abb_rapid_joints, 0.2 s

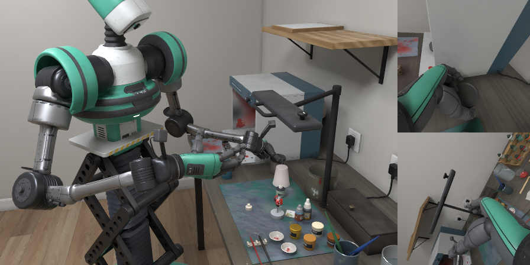R joints 10 32 -8 112 -75 50 -134, 452 -73 366, -19 97 15, 94 23 -26, 96, tips 15 -12 123, 21 106 124, 4 106 125, -13 107 122, -28 104 102. L joints -6 14 3 101 -40 -92 148, 371 482 73, 51 49 -71, 70 -71 2, 50, tips 15 -2 124, 15 -91 125, 6 -44 74, -10 -40 66, -21 -39 60. Torso joints 328. Camera 890 -748 708, -56 74 -37, 81 59 -4
T_ROB_R: MoveAbsJ [9.9,32.4,-8.5,111.8,-75.4,50.3,-133.6], vmax, fine, tool0;
T_ROB_R: g_MoveTo 96.0;
T_ROB_R: Set_thumb [15.0,-12.0,123.1];
T_ROB_R: Set_index [21.1,105.6,124.2];
T_ROB_R: Set_middle [3.9,106.3,125.3];
T_ROB_R: Set_ring [-12.5,106.7,121.6];
T_ROB_R: Set_little [-28.1,104.4,102.2];
T_ROB_L: MoveAbsJ [-6.3,14.5,3.2,101.0,-40.2,-92.2,148.2], vmax, fine, tool0;
T_ROB_L: g_MoveTo 50.4;
T_ROB_L: Set_thumb [14.8,-1.9,124.5];
T_ROB_L: Set_index [15.2,-91.1,125.3];
T_ROB_L: Set_middle [6.4,-43.6,74.2];
T_ROB_L: Set_ring [-9.9,-40.0,66.4];
T_ROB_L: Set_little [-21.0,-38.6,59.5];
Set_torso [327.6];

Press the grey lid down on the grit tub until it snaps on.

T_ROB_L: MoveAbsJ [-5.7,14.3,3.0,101.7,-40.4,-93.0,147.5], vmax, fine, tool0;
T_ROB_L: g_MoveTo 50.1;
T_ROB_L: Set_thumb [14.9,-2.7,124.3];
T_ROB_L: Set_index [15.3,-90.8,125.3];
T_ROB_L: Set_middle [5.5,-43.7,74.3];
T_ROB_L: Set_ring [-10.2,-40.1,66.1];
T_ROB_L: Set_little [-21.5,-38.6,59.5];
